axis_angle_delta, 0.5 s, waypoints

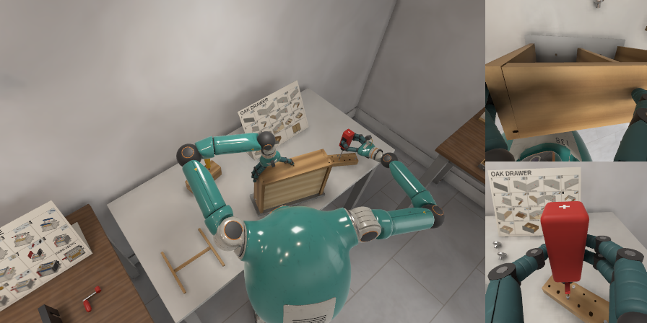R 552 -409 205, 83 48 -28, 50 -87 2, 35, tips 0 -26 145, 12 26 146, -12 25 146. L 377 11 263, 4 -18 -98, 17 -97 19, 126, tips 0 92 134, 12 -91 135, -12 -91 136. Base. Camera -394 236 1403, 59 -7 -80, -14 -99 -2

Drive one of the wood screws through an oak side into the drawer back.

right position: -0.1 0.0 -0.7; rotation: -0.02 1.00 0.00 0.4; gripper: 2.0; thumb: 0.0 4.1 -2.1; index: 0.0 -3.8 -1.8; middle: 0.0 -3.8 -1.9
left position: 0.0 0.0 -0.1; rotation: 0.98 0.21 -0.06 0.5; thumb: 0.0 -0.3 0.2; index: 0.0 0.0 0.0; middle: 0.0 0.0 0.0
base: 0.0 0.0 0.0
